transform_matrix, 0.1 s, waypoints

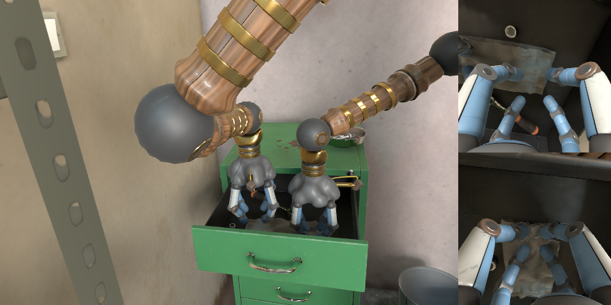R 451 142 725, 0 0 -100, -18 98 0, 36, tips 0 -28 177, 25 0 177, 0 27 178, -26 0 177. L 556 267 770, 0 0 -100, -32 95 0, 59, tips 0 40 178, 39 0 178, 0 -39 178, -38 0 178. Camera -195 620 1297, 86 -34 -38, -40 -91 -10
right matrix: -0.983 -0.183 0.002 0.451 -0.183 0.983 0.000 0.142 -0.002 0.000 -1.000 0.725; gripper: 0.036; thumb: 0.000 -0.028 0.177; index: 0.025 0.000 0.177; middle: 0.000 0.027 0.178; ring: -0.026 0.000 0.177
left matrix: -0.948 -0.318 0.002 0.556 -0.318 0.948 -0.005 0.267 0.000 -0.005 -1.000 0.770; gripper: 0.059; thumb: 0.000 0.040 0.178; index: 0.039 0.000 0.178; middle: 0.000 -0.039 0.178; ring: -0.038 0.000 0.178

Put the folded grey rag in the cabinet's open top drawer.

right matrix: -0.983 -0.181 0.000 0.450 -0.181 0.983 0.006 0.142 -0.001 0.006 -1.000 0.724; gripper: 0.040; thumb: 0.000 -0.030 0.178; index: 0.027 0.000 0.178; middle: 0.000 0.028 0.178; ring: -0.028 0.000 0.178
left matrix: -0.949 -0.314 0.001 0.567 -0.314 0.949 -0.007 0.258 0.001 -0.007 -1.000 0.795; gripper: 0.063; thumb: 0.000 0.042 0.179; index: 0.041 0.000 0.179; middle: 0.000 -0.042 0.179; ring: -0.041 0.000 0.179
